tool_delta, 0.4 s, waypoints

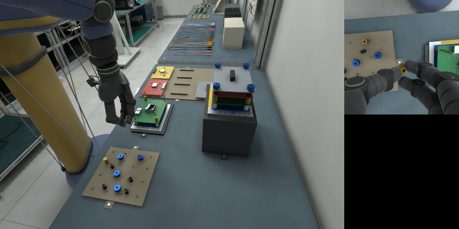R -195 405 493, -1 100 3, 34 -2 94, 0, tips 0 -11 176, 15 14 179, -15 5 176. Base. Camera 538, -4 62 78, 100 7 0

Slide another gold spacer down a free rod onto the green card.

R469650503496503499500t500506498i500490496m500499500 B500500500
